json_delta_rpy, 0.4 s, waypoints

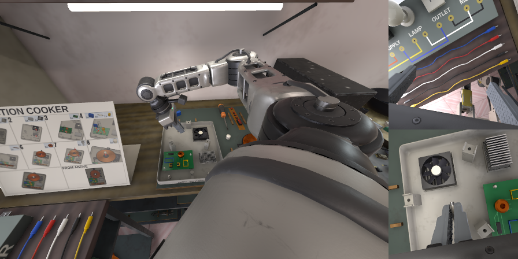R 374 -337 899, -30 -31 -90, -71 71 -1, 5. L 404 295 1081, 0 0 -100, 0 -100 0, 110. Base. Head -52 45. Camera 90 -64 1285, 44 -56 -71, -79 -62 0

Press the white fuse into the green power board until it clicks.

{"right": {"position": {"x": -55.8, "y": 96.8, "z": -5.0}, "rotation": {"roll": 0.4, "pitch": 0.4, "yaw": -2.2}}, "left": {"position": {"x": -0.1, "y": 0.0, "z": -0.2}}, "base": {"forward": -0.3, "left": 0.0, "turn_left": 0.0}}
